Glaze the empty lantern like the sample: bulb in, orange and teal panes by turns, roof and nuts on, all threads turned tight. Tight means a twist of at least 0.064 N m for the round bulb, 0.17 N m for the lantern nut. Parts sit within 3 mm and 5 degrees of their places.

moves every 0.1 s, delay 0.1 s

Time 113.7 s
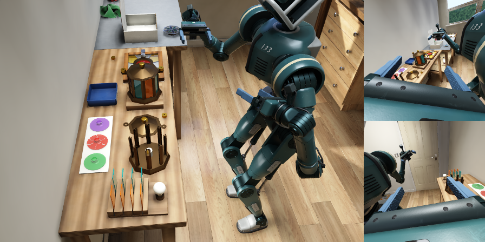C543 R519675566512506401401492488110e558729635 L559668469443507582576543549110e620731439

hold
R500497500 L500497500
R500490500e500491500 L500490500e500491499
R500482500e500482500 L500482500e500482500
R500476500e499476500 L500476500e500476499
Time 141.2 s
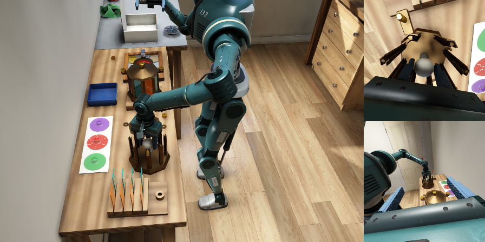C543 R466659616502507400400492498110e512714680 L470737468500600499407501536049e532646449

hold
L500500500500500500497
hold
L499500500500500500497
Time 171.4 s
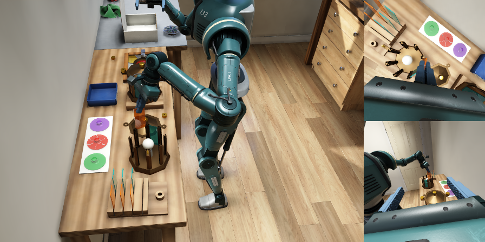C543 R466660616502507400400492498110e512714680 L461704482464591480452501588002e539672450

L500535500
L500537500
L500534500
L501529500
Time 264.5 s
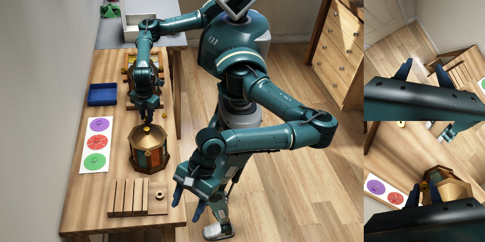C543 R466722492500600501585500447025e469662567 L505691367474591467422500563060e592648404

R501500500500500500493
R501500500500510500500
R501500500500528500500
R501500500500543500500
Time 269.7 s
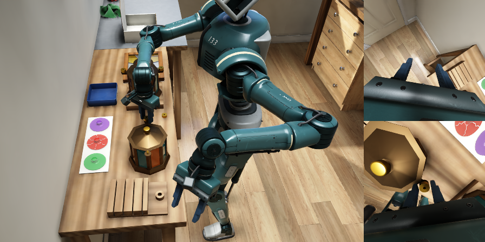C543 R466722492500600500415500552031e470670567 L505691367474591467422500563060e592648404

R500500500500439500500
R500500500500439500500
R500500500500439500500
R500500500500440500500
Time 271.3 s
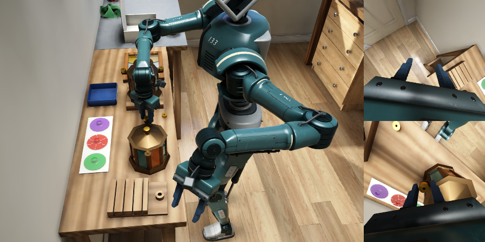C543 R466722492500600501581500441030e469663567 L505691367474591467422500563060e592648404

R501500500500500500493
hold
R501500500500500500493
R501500500500503500500
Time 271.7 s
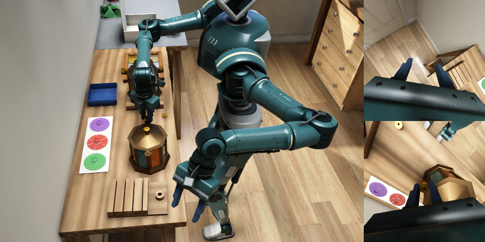C543 R466722492500600501582501443024e469662567 L505691367474591467422500563060e592648404

R501500500500520500500
R501500500500539500500
R501500500500552500500
R500500500500559500500
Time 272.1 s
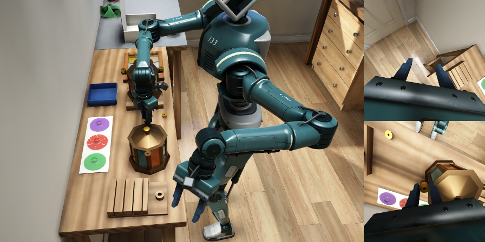C543 R466722492500600501556500417024e469663567 L505691367474591467422500563060e592648404

R500500500500562500500
R500500500500562500500e501509501
R500500500500562500500
R500500500500562500500
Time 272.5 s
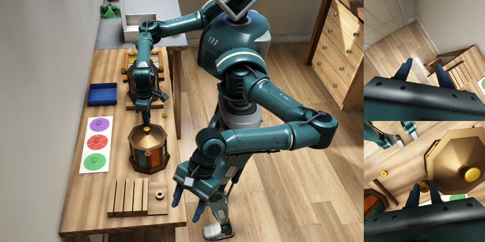C543 R466722492500600500483500401024e469665567 L505691367474591467422500563060e592648404

R500500500500561500500
R500500500501561500500
R500500500501561500500
R500500500501562500500
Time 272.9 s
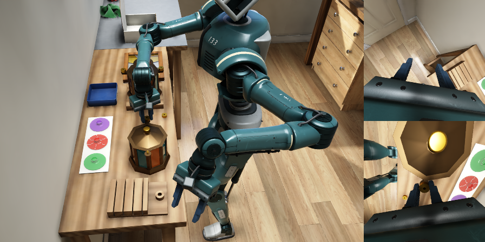C543 R466722492500600500408500461024e470667567 L505691367474591467422500563060e592648404

R501500501500562500500
R501500501500561500500
R501500500501561500500
R501499500501562500500
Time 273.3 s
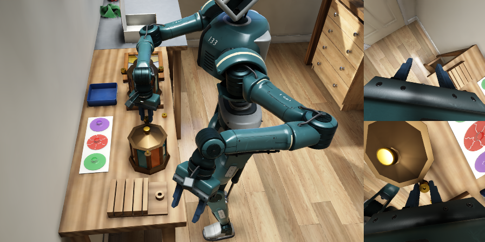C543 R466722492500600500411500546024e470669567 L505691367474591467422500563060e592648404

R501499500500562500500e502509499
R501499500500561500500
R501499500500561500500
R501499500500562500500
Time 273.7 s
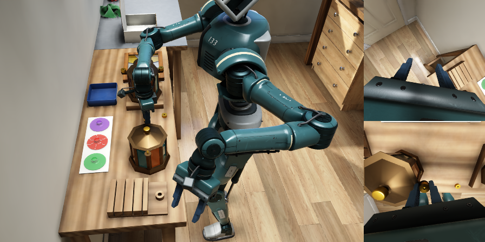C543 R466722492500600500480500598024e471673567 L505691367474591467422500563060e592648404

R501499500500562500500
R501499500500562500500e504512498
R501499499500561500500
R501499499500560500500
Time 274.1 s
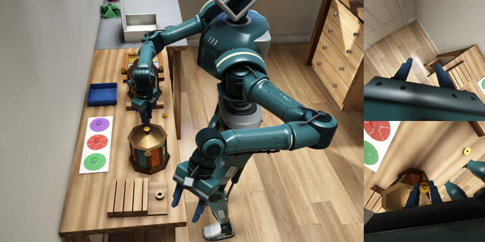C543 R466722492500600500563500577024e472677567 L505691367474591467422500563060e592648404

R501499499500552500500
R500499499500540500500
R500499499500523500500
R500499499500509500500
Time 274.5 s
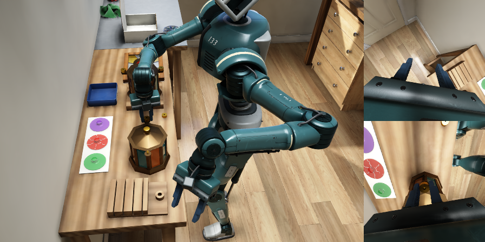C543 R466722493500600501598500521024e473680566 L505691367474591467422500563060e592648404

hold
hold
R500499499500500500510
R500499499500500500507
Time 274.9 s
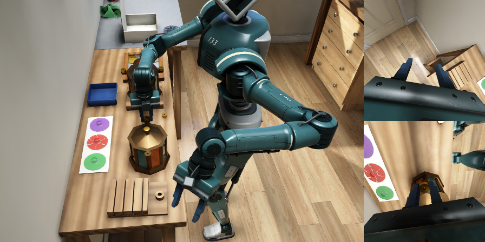C543 R466722493500600501598500517024e474681566 L505691367474591467422500563060e592648404

hold
hold
R500500500500496500500
R500500500500480500500
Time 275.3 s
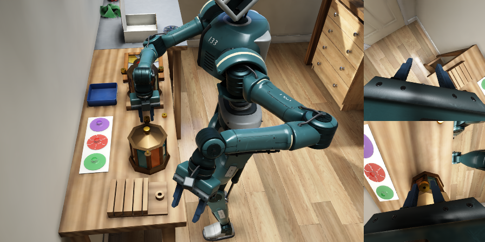C543 R466722492500600501599500517031e474681565 L505691367474591467422500563060e592648404

R500500500500462500500
R500500500500449500500
R500500500500443500500
R500500501500440500500
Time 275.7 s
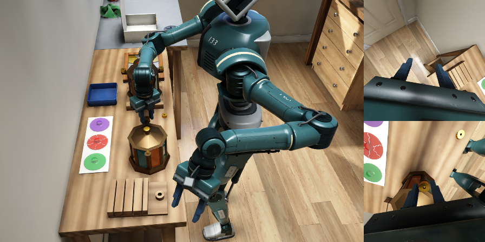C543 R466722492500600501573500568031e473678566 L505691367474591467422500563060e592648404

R500500501500440499500
R500500500500440499500
R500500500500439500500e499496501
R500500500499440500500
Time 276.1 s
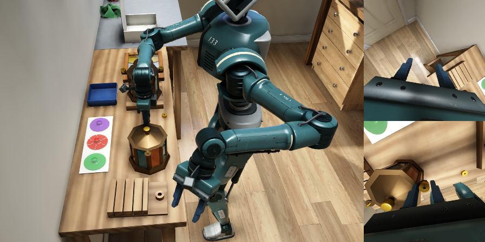C543 R466722492500600500495500600031e471673567 L505691367474591467422500563060e592648404

R501501500500440500500
R500500500500440500500
R500500500500439500500
R500500500500439500500
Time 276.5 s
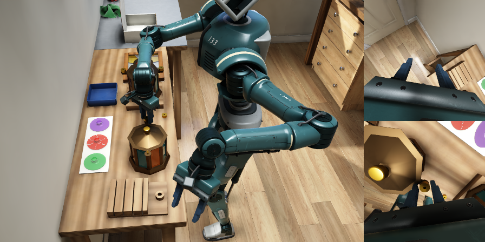C543 R467722492500600500428500569031e470671567 L505691367474591467422500563060e592648404

R500500500500440500500
R500500500499440499500
R500500500500439499500
R500500500500439500500
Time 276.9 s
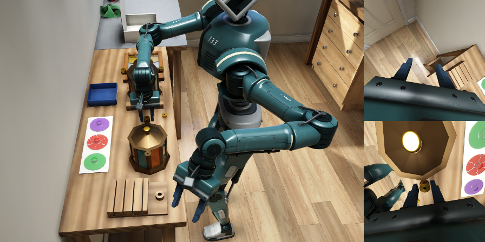C543 R466722492501600500402501478031e470668567 L505691367474591467422500563060e592648404

R500500500500440500500
R501500501500440500500
R500500501500440500500
R500500500500439500500e500500500
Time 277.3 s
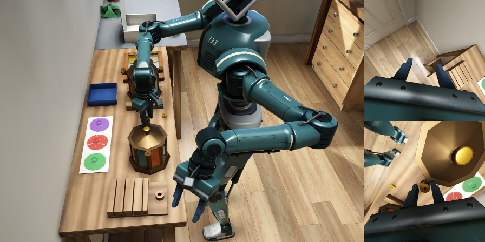C543 R467722492500600500454500411031e469665567 L505691367474591467422500563060e592648404

R500500500500440499500
R500500500500440499500
R500500499500441500500
R500500500500448500500
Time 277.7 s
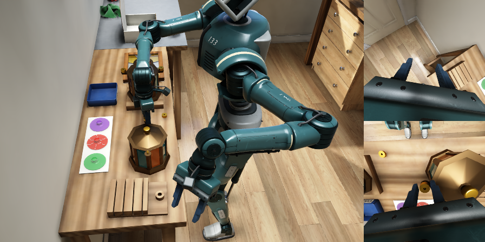C543 R466722492500600500538500407031e469664567 L505691367474591467422500563060e592648404

R500500500500459500500
R500500500500472500500
R500500500500483500493
R500500500500492500500
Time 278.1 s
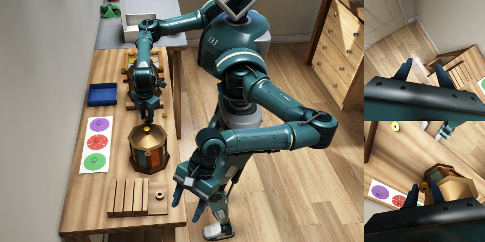C543 R466722492500600501580501440031e469663567 L505691367474591467422500563060e592648404

R500500500500498500493
R500500500500500499493
hold
R500500500500500500493
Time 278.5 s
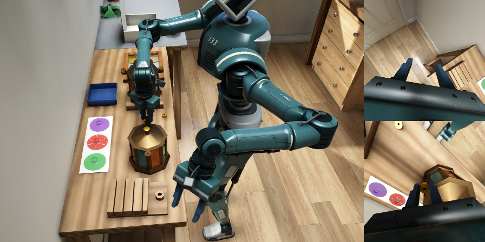C543 R466722492500600501582500443024e469663567 L505691367474591467422500563060e592648404

R500500500500503500500
R500500500500520500500
R500500500500539500500
R500500500500552500500
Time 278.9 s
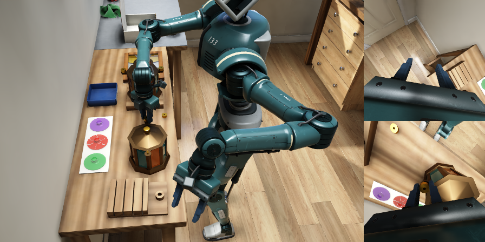C543 R466722492500600501570500429024e469663567 L505691367474591467422500563060e592648404

R500500500500558501500
R500500500500561501500
R500500500500562500500
R500500500500561500500e501508500
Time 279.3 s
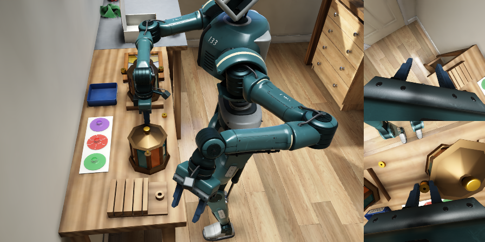C543 R466722492500600500494500400024e469664567 L505691367474591467422500563060e592648404

R500500501500561500500
R500500501500562500500
R500500501501562500500
R500500501501561500500
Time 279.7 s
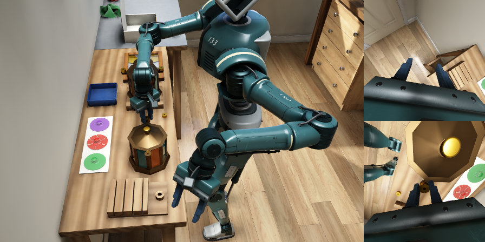C543 R466722492500600500419500442024e470667567 L505691367474591468422500563060e592648404

R500500501500561500500
R500500501500562500500
R501500501500562500500
R501499501501561500500
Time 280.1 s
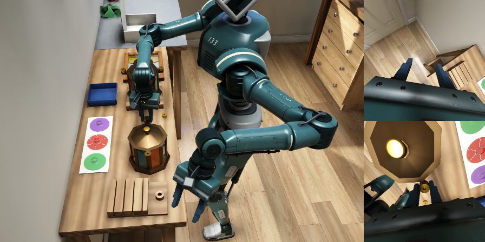C543 R466722492500600500403500526024e470669567 L505691367474591467422500563060e592648404

R501499501501561500500
R501499501500562500500e502510500
R501499501500562500500
R501499501500561500500
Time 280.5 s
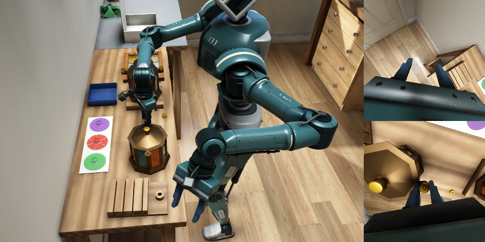C543 R466722492500600500459500591024e471671567 L505692367474591467422500563060e592648404

R502499500500561500500
R502499500500562500500
R502499500500562500500
R501499500500561500500
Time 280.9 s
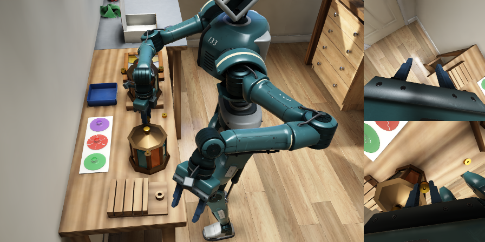C543 R466722492500600500545500589024e472675567 L505691367474591467422500563060e592648404

R501499499500559500500
R501499499499551500500
R501499499499540500500
R501499499499524500500
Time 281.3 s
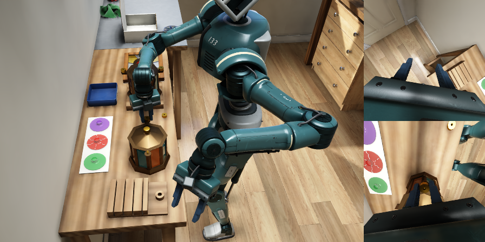C543 R466722493500600501595500531024e473679566 L505691367474591467422500563060e592648404

hold
hold
hold
R500499499500500500510
R500499499500500500507
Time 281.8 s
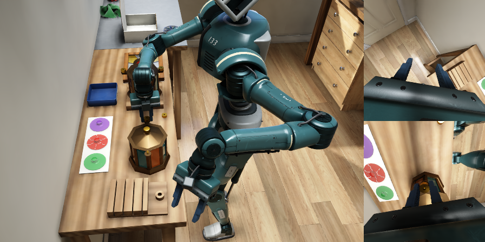C543 R466722493500600500598500517024e473680566 L505691367474591467422500563060e592648404

hold
hold
R500500500500489500500e501502500
R500500500500470500500
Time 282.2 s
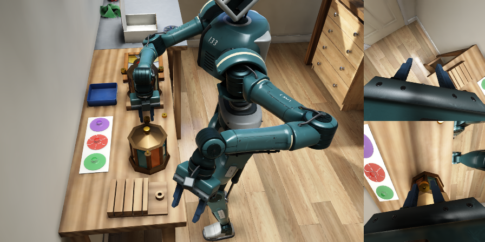C543 R466722492500600500598500517031e473680566 L505691367474591467422500563060e592648404

R501500500500453500500
R500500500500444500500
R500500501500440500500
R500500501500439500500
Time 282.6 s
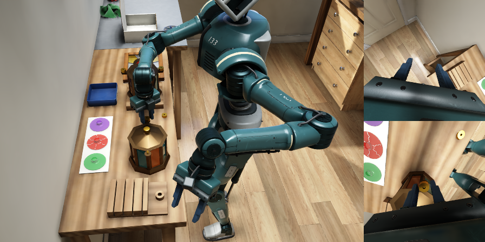C543 R467722492500600500579500561031e472677566 L505691367474591467422500563060e592648404

R500500500500438500500
R500500500500438500500
R500501500500439500500
R500500500500439500500
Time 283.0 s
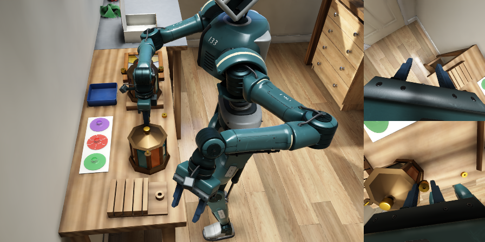C543 R466722492500600500492500600031e471673567 L505691367474591467422500563060e592648404

R500500500500438500500
R500500500500438500500e499496500
R500500500500439499500
R500500500500439499500
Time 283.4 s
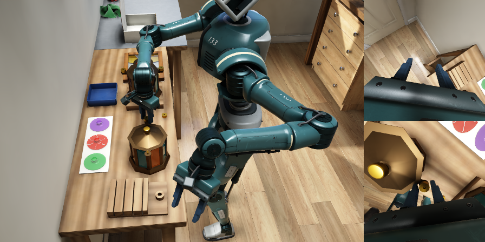C543 R466722492500600500418500557031e470670567 L505691367474591467422500563060e592648404

R500500500500439500500
R501500500500438500500
R500500500500438500500
R500500500499439500500
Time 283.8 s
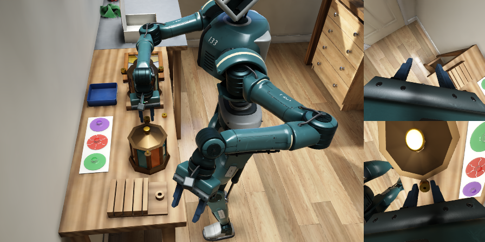C543 R466722492500600501404500472031e470667567 L505691367474591467422500563060e592648404

R500500500500439500500
R500500501500438500500
R500500500500443499500
R500500500500452499500
